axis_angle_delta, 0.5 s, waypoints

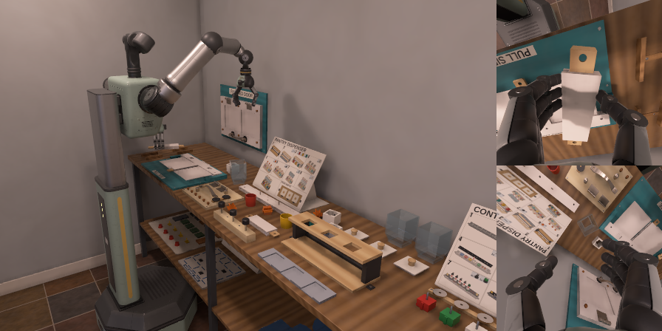R 576 -181 1282, -1 1 -100, -65 76 1, 69, tips 0 -44 145, 23 43 146, 0 42 147, -23 43 147. L 303 405 959, 0 0 -100, 35 94 0, 49, tips 0 34 144, 23 -32 147, 0 -32 146, -23 -33 147. Base. Camera -562 -1865 1619, 54 78 -32, 82 -57 0

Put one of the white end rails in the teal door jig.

right position: 0.0 -0.1 -0.1; gripper: 6.8; thumb: 0.0 0.0 0.0; index: 0.0 0.0 0.0; middle: 0.0 0.0 0.0
left position: -7.6 4.0 -2.0; rotation: 0.00 0.02 1.00 18.8; gripper: 3.4; thumb: 0.0 -2.7 -0.9; index: 0.0 1.5 -0.3; middle: 0.0 1.4 -0.3; ring: 0.0 1.5 -0.3
base: 0.0 0.0 0.0
